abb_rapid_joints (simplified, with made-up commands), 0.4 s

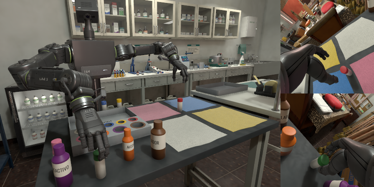R joints 71 34 -73 62 54 -57 33, 700 -239 82, -1 0 -100, 100 0 -1, 42, tips 13 12 105, 20 66 105, 5 67 105, -8 34 55, -18 32 50. L joints 118 80 -120 119 67 -58 47, 494 339 183, 0 0 -100, -100 0 0, 60, tips 13 -4 105, 20 -76 106, 5 -76 105, -8 -34 56, -18 -33 50. Torso joints 714. Base. Camera 1075 -366 327, -78 57 -23, 60 80 -4
T_ROB_R: MoveAbsJ [71.3,33.6,-72.6,62.4,54.3,-56.7,32.7], v10, fine, tool0;
T_ROB_R: g_MoveTo 41.8;
T_ROB_R: Set_thumb [12.8,11.9,104.6];
T_ROB_R: Set_index [19.8,66.1,105.5];
T_ROB_R: Set_middle [5.0,66.6,105.3];
T_ROB_R: Set_ring [-8.0,34.0,55.4];
T_ROB_R: Set_little [-17.9,32.4,49.6];
T_ROB_L: MoveAbsJ [118.2,79.8,-119.7,119.3,67.3,-58.0,46.5], v10, fine, tool0;
T_ROB_L: g_MoveTo 59.6;
T_ROB_L: Set_thumb [12.7,-3.5,104.9];
T_ROB_L: Set_index [19.8,-75.6,105.6];
T_ROB_L: Set_middle [5.2,-75.7,105.3];
T_ROB_L: Set_ring [-8.3,-33.7,55.7];
T_ROB_L: Set_little [-17.5,-32.8,49.9];
Set_torso [714.3];
Set_base [0.0,0.0,0.0];

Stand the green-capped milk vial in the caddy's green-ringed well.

T_ROB_R: MoveAbsJ [70.8,33.5,-73.3,62.0,53.9,-55.6,33.1], v20, fine, tool0;
T_ROB_R: g_MoveTo 40.6;
T_ROB_R: Set_thumb [12.8,12.9,104.6];
T_ROB_R: Set_index [19.9,65.1,105.5];
T_ROB_R: Set_middle [5.0,65.6,105.3];
T_ROB_R: Set_ring [-8.0,34.1,55.0];
T_ROB_R: Set_little [-17.7,32.4,49.4];
T_ROB_L: g_MoveTo 59.8;
T_ROB_L: Set_thumb [12.8,-3.1,105.0];
T_ROB_L: Set_index [19.7,-75.8,105.6];
T_ROB_L: Set_middle [5.2,-75.9,105.3];
T_ROB_L: Set_ring [-8.4,-33.7,55.9];
T_ROB_L: Set_little [-17.3,-32.8,49.8];
